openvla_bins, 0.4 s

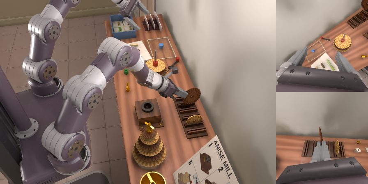R 208 9 1195, 80 32 52, 30 54 -79, 4. L 18 -371 1352, 66 50 55, -45 86 -24, 94. Base. Camera 1035, -3 -68 -73

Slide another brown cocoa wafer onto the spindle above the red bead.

128 117 118 88 132 85 19 128 128 128 128 128 128 255 128 128 128
